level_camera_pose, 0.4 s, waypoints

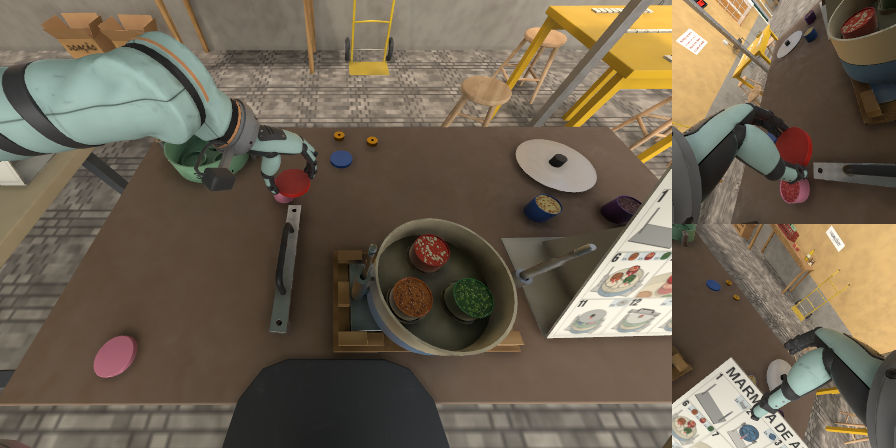R 410 98 179, 0 100 -1, -17 1 99, 81, tips 13 -10 103, 18 89 104, 3 90 105. L -74 295 259, 1 100 1, -82 1 -57, 53, tips 12 -6 104, 18 -71 105, 3 -72 105. Base. Head 0 43. Camera 435, 0 86 51, 100 0 0
R602524295500600499483501599081t500500500i500500500m500500500 L482574315501600501418501443053t500500500i500500500m500500500 B500500500 E500500

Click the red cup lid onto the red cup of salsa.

R603524295500600499483501599081 L513567299501600500407501462039t501487500i499509499m500503500
